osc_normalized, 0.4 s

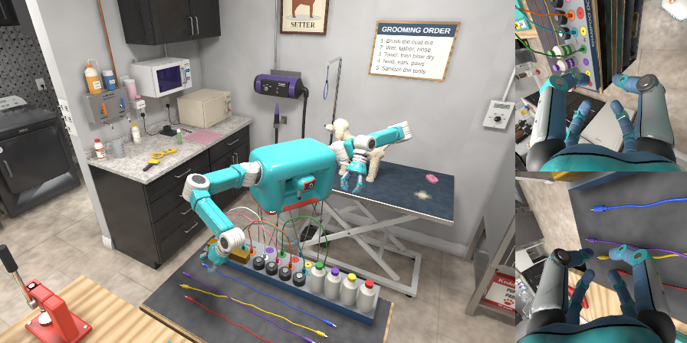R 349 -568 1035, -49 -29 -82, 85 -35 -38, 32, tips 0 -22 123, 23 0 123, 0 23 123, -22 0 123. L 381 66 1212, 28 -46 -84, -91 15 -38, 44, tips 0 29 123, 29 0 123, 0 -29 123, -29 0 123. Base. Camera 1223 -759 1923, -80 36 -48, 42 91 -1

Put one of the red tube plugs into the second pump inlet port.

[0.004, -0.006, -0.005, 0.000, 0.000, 0.000, 0.49, 0.000, 0.000, 0.000, 0.000, 0.000, 0.000, 0.000, 0.000, 0.000, 0.000, 0.000, 0.000, 0.012, -0.004, -0.005, 0.000, 0.000, 0.000, 0.30, 0.000, 0.000, 0.000, 0.000, 0.000, 0.000, 0.000, 0.000, 0.000, 0.000, 0.000, 0.000, 0.217, -0.017, 0.148]
